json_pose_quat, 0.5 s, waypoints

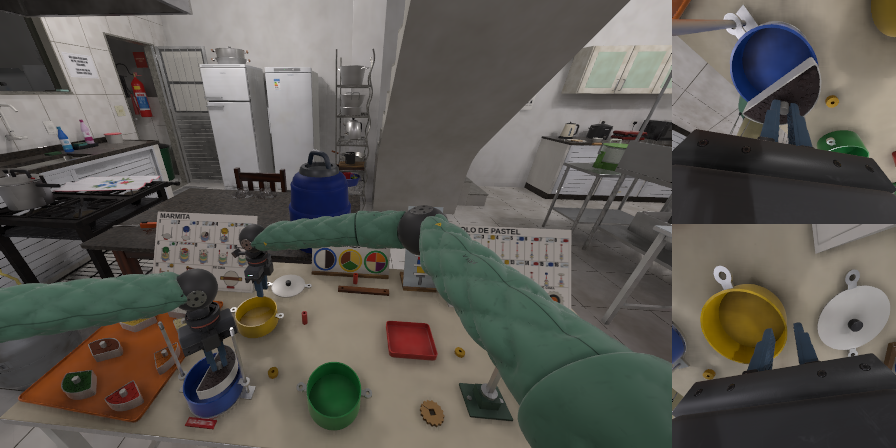R 875 82 88, 0 0 -100, 93 -36 0, 28. L 601 172 117, -14 -5 -99, 38 -93 0, 12. Base. Camera 155 -17 696, 87 -20 -46, -22 -98 0
{"right": {"position": [0.875, 0.082, 0.088], "rotation": [0.002, -0.823, -0.568, 0.000], "gripper": 0.028}, "left": {"position": [0.601, 0.172, 0.117], "rotation": [0.014, 0.979, 0.191, -0.072], "gripper": 0.012}, "base": [0.000, 0.000, 0.000]}

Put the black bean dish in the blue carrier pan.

{"right": {"position": [0.875, 0.081, 0.088]}, "left": {"position": [0.600, 0.171, 0.073], "gripper": 0.000}}
